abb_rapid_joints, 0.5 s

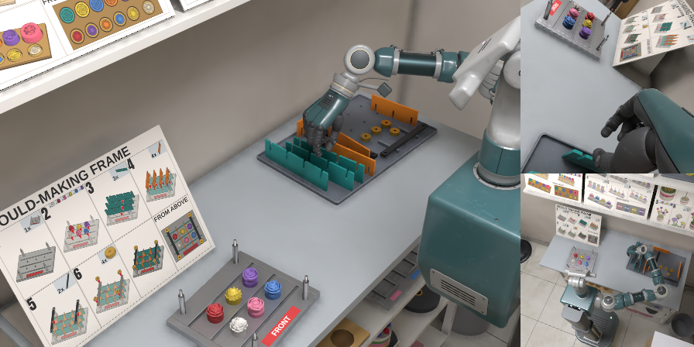R joints 85 62 -84 97 118 -66 -52, 517 -179 125, 0 3 -100, 16 99 3, 7, tips 15 31 124, 15 62 126, 6 44 74, -10 40 66, -21 39 59. Torso joints 669. Base. Camera -220 868 1034, 53 -59 -61, -75 -66 -1
MoveAbsJ [85.5,61.5,-84.2,96.7,117.6,-65.9,-51.7], vmax, fine, tool0;
g_MoveTo 7.1;
Set_thumb [15.1,30.9,124.2];
Set_index [15.5,62.5,125.6];
Set_middle [6.1,43.6,74.2];
Set_ring [-9.6,39.8,65.6];
Set_little [-20.9,39.4,59.3];
Set_torso [669.0];
Set_base [0.0,0.0,0.0];

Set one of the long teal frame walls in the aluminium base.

MoveAbsJ [80.4,61.3,-81.8,81.4,122.1,-76.4,-73.7], vmax, fine, tool0;
g_MoveTo 7.5;
Set_thumb [15.0,30.9,123.9];
Set_index [15.4,62.4,125.6];
Set_middle [6.0,43.7,74.1];
Set_ring [-9.7,39.5,65.1];
Set_little [-21.5,39.4,58.7];
Set_base [-0.2,-0.2,0.0];
